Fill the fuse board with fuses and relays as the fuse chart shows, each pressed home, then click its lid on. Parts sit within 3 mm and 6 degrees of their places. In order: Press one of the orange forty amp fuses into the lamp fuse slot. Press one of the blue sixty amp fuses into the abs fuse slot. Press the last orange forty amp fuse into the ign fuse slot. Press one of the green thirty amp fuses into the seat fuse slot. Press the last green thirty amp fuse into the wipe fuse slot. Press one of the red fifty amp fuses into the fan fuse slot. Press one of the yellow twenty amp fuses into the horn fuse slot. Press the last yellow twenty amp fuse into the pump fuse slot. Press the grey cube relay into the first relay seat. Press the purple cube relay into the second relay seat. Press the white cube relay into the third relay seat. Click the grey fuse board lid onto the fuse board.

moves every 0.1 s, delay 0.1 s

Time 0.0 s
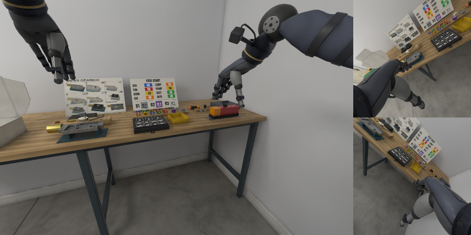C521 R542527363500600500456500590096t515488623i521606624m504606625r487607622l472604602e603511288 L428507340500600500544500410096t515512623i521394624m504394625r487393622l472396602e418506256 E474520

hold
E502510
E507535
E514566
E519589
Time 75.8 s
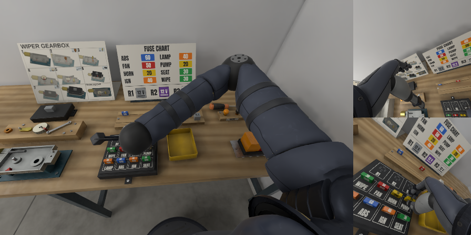C547 R472613318498600499496501600002t515536623i524553625m506554624r490542557l478541552e541548335 L440496350500600500535500406096t515512623i521394624m504394625r487393622l472396602e421495268 E480547

R501518500t508546470
R501515500
hold
hold
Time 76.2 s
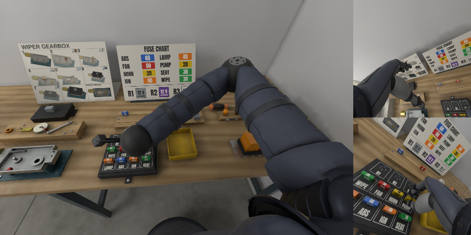C547 R472615319497600500496500600002t515536623i524553626m506554625r490543556l478542551e540550336 L440496350500600500535500406096t515512623i521394624m504394625r487393622l472396602e420495268 E480547

hold
R501507500t506537481i495480490m498482489
R500499500t502514495i498493497m499493497
R500491501t500499500i500501500m499500500e500491499
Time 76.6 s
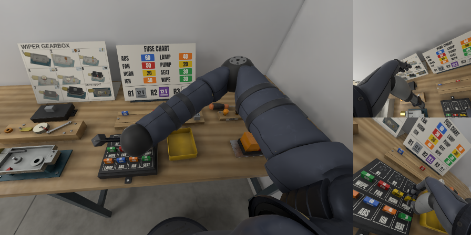C547 R472614318498600500496500600002t515536624i524553626m507554625r490543556l478542551e540550335 L440496350500600500535500406096t515512623i521394624m504394625r487393622l472396602e421495268 E480547

R503483502t500498500i500502500m499502500e504486499
R514479510t500498499i500503500m500503499e521487501
R527484521t500498499i500505500m501505500e539488501
R537493530t500490500i500514500m501512500r500498503l501498503
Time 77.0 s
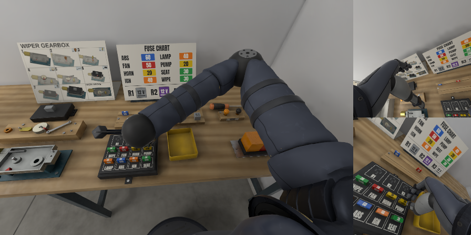C547 R476608321498600499496501600008t515533623i523555626m506556624r490543556l478542551e545546335 L440496350500600500535500406096t515512623i521394624m504394625r487393622l472396602e421495268 E480547

R542499535500499500500t500484501i500520500m500519501r500499503l501497505
R544500536500498499500t500487501r500498507l500499503
R545500535r500500504l501498503e562499486
R544499535501498499500m500503500r500500502l501498503e558498481
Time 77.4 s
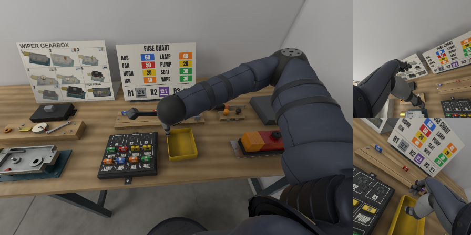C547 R494607335499600499495501600042t514518624i524575626m506575625r490541561l478540555e569544333 L440496350500600500535500406096t515512623i521394624m504394625r487393622l472396602e421495267 E480547

R543500535r500500502e554502478
R544501536501499499500r500500502l500500502e549505476
R543502536r500500502e542505476
R537505531500499500500r500500502e534505478
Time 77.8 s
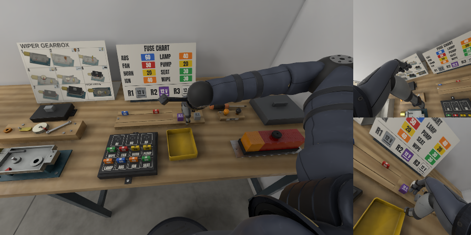C547 R513607351500600500492500600045t514517624i524576626m506576625r490541564l479538558e592545324 L440496350500600500535500406096t515512623i521394624m504394625r487393622l472396602e421495267 E480547

R530507524l500501501
R519508515r500499501
R510508508r500499501
R503506503l501500501
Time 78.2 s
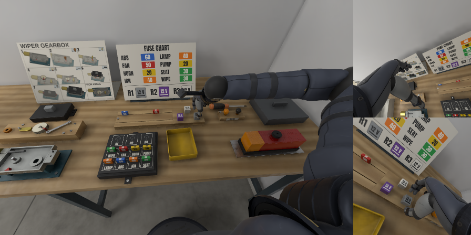C547 R524610360500600500491500600045t514517624i524576626m506576625r490541566l478539559e604547317 L440496350500600500535500406096t515512623i521394624m504394625r487393622l472396602e421495267 E480547

hold
hold
hold
hold
hold
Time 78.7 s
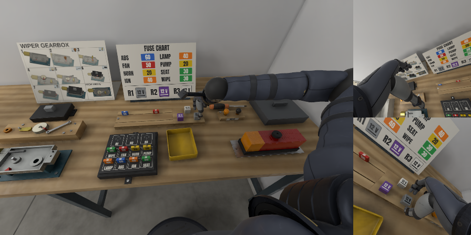C547 R524611361500600500492500600045t514517624i524576626m506576625r490540566l479539560e604547316 L440496350500600500535500406096t515512623i521394624m504394625r487393622l472396602e421495267 E480547

R500506501t501505500i500495500m500495500
R500512502
R500514501t500505500i500495500m500495500
R500512500t500504500i500494500m500495500
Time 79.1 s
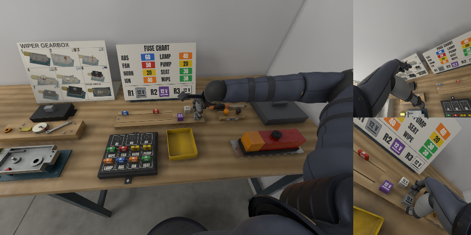C547 R524614361500600500492500600036t515521624i524572626m506572625r490540566l479539560e604548317 L440496350500600500535500406096t515512623i521394624m504394625r487393622l472396602e421495267 E480547

R500507500t500504500i500495500m500495500
Rt500504500i500494500m500495500
Rt500504500i500494500m500495500
Rt500505500i500494500m500495500
